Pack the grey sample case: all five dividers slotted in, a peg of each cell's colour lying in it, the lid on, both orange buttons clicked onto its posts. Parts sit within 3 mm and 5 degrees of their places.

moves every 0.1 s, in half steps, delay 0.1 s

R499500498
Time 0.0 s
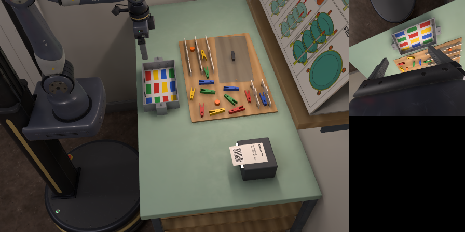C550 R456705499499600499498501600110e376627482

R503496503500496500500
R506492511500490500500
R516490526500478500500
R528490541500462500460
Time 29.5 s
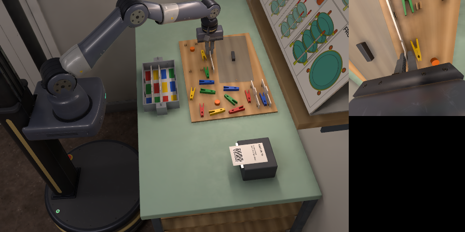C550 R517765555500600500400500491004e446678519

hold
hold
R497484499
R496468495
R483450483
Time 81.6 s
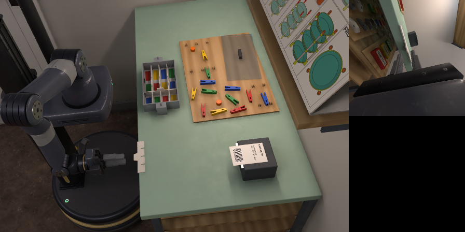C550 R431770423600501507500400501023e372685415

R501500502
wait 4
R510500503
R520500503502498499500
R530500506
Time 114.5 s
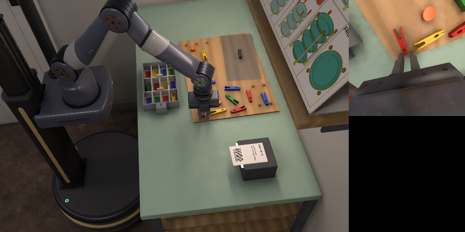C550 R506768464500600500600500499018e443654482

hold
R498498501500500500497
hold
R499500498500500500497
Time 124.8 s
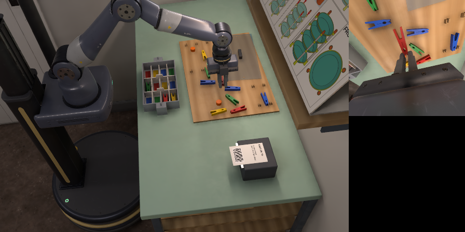C550 R524753492503599488600497507010e446655499

R397492540487498500500
R397492540487498500500
R397492540488500502500
R399494539488500502500
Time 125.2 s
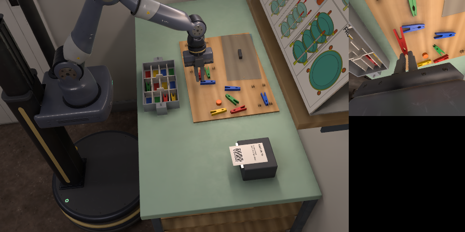C550 R501751501504598479600498509010e432643505

R399494539488498502500
R399492539490498502500
R401492538490500502500
R399494539487500500500
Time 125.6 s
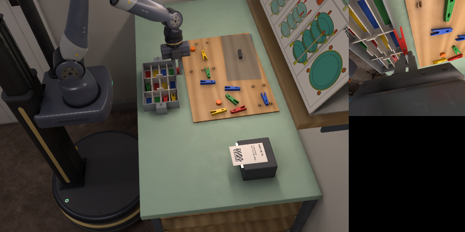C550 R480750509504595470599499511010e418636510

R399494539487498500500
R403494538490498502500
R412496534492500503500
R436502523494500502500
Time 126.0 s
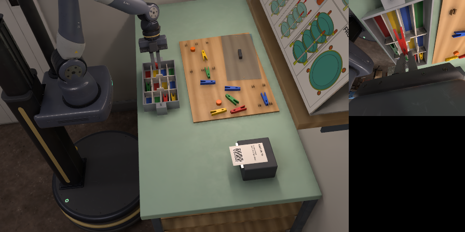C550 R458749518505592461599500512010e406631513

R461506514496500501500
R481504507
hold
hold
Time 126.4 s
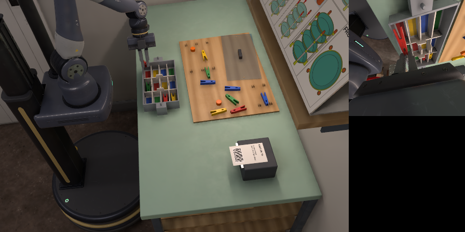C550 R448749522505591458599500512010e402631515

hold
hold
hold
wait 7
R502508499498500501500
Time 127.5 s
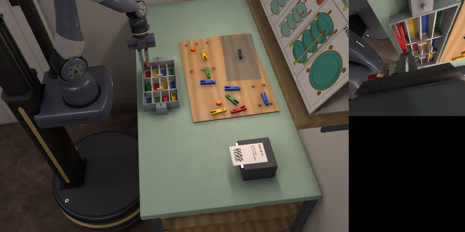C550 R448749522504591459599501512010e402631515

R502516499496502501500
R501528497
R501538497497502499500
R499538498
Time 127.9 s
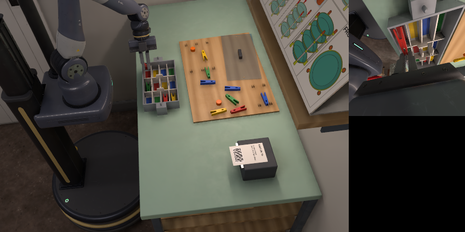C550 R449754522503590457599501511010e405632518

R500532500
R499524498
R499516498502500499503
R499508498
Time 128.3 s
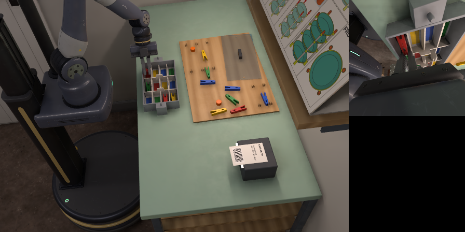C550 R449761522504590456599501511010e411635522

hold
hold
hold
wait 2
R499484498
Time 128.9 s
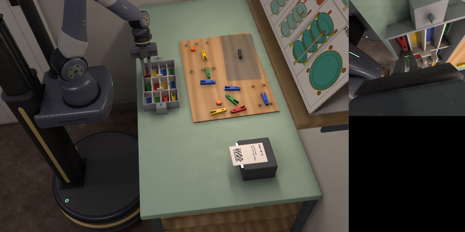C550 R449761522504590457599501510013e412635522

R501468497500498500500
R513446495501488502500
R533430492503476503511
R558436485506458504500
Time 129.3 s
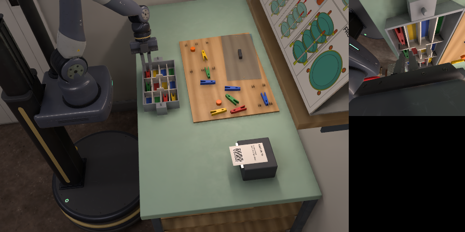C550 R451752522506590457599502517013e407633518

R582452479507442508500
R592472477505434509500
R594484476505432509500
R594492478503430509500
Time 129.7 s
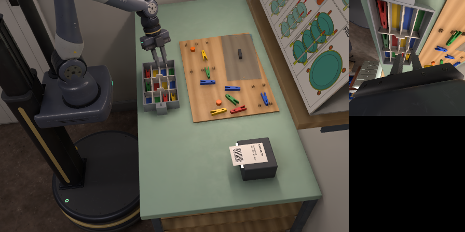C550 R469744518517593467582505557024e403630511

R592498477502430510500
R590500478500430511500
R592500477500430511500
R592500477498430511500
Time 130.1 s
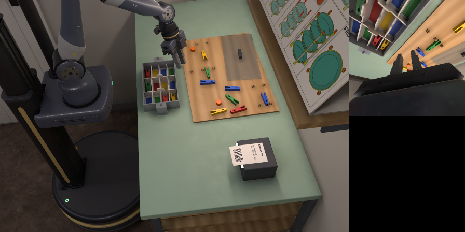C550 R489743513522595479542510590024e411633508

R592498477495430510500
R589498476495430510500
R589498476495430508500
R589500476492430507500
